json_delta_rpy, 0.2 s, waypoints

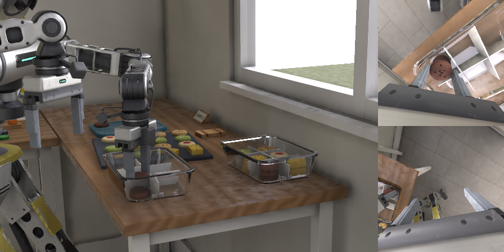R 360 -355 1000, 1 0 -100, -28 -96 0, 110. L 431 -97 845, 0 0 -100, 27 96 0, 53. Base. Camera 884 -1376 1268, -24 94 -22, 97 24 -3

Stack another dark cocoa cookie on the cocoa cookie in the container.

{"right": {"position": {"x": 0.0, "y": 0.1, "z": -0.1}}, "left": {"position": {"x": 0.5, "y": 2.8, "z": -22.0}, "rotation": {"roll": -0.1, "pitch": -0.1, "yaw": 0.0}, "grip": 0.47}, "base": {"forward": 0.1, "left": 0.0, "turn_left": 0.0}}
